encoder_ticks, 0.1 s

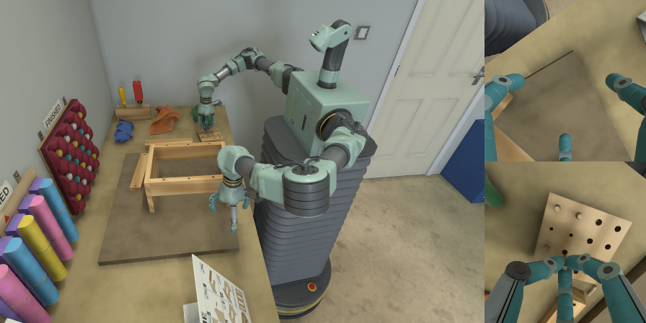R joints 83 80 -104 104 -121 82 96, 384 -487 73, 0 0 -100, 8 100 0, 2, tips 0 -10 146, 8 5 146, -8 4 146. L joints 108 47 -120 125 -113 82 137, 400 218 164, 0 0 -100, 8 100 0, 108, tips 0 62 147, 53 -32 147, -54 -31 147. Torso joints 426. Base. Camera 555 828 900, -22 -75 -63, -97 24 6
2987,2954,864,3228,677,2984,3145,2,0,-10,146,8,5,146,-8,4,146,3278,2578,680,3475,762,2976,3612,108,0,62,147,53,-32,147,-54,-31,147,426,0,0,2048

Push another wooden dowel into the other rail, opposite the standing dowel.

3007,2958,873,3240,672,3020,3136,0,0,1,140,-5,-3,137,6,-3,137,3278,2578,680,3476,761,2976,3612,108,0,62,147,53,-32,147,-54,-32,146,426,0,0,2048
